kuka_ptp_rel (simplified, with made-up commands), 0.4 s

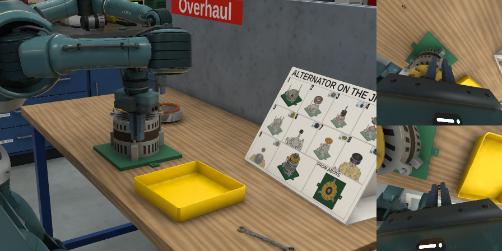R joints 96 40 -105 127 -93 78 -128, 338 -124 112, 0 0 -100, 56 -83 0, 9. L joints 104 21 -104 88 -76 82 -79, 481 59 181, -1 1 -100, 59 -81 -1, 14. Torso joints 406. Base. Camera -105 -1289 547, 43 85 -31, 89 -45 1

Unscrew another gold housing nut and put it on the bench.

R: PTP_REL {A1 -8.84, A2 1.33, A3 -6.75, A4 1.19, A5 -13.89, A6 -5.28, A7 3.30}
R: GRIP(0.0)
L: PTP_REL {A1 -0.41, A2 -2.51, A3 0.37, A4 -1.64, A5 0.07, A6 0.04, A7 0.94}
